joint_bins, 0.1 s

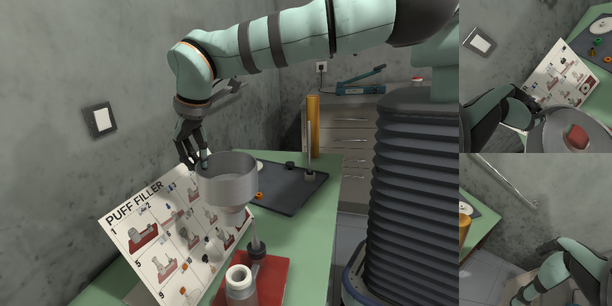R joints 41 64 -20 143 102 -129 112, 377 -221 399, 0 0 -100, 100 0 0, 81, tips 13 -10 103, 18 89 104, 3 90 105. L joints -17 84 15 73 115 -74 3, 314 678 282, -25 -5 -97, -96 -14 25, 0, tips 14 -34 104, 18 -43 105, 3 -43 105. Torso joints 316. Base. Camera -60 957 489, 66 -65 -38, -73 -67 -13

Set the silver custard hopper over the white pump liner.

128 128 128 128 128 128 128 255 128 128 128 128 128 128 128 128 128 128 122 132 116 129 125 107 0 128 128 128 128 128 128 128 128 128 128 128 128 128
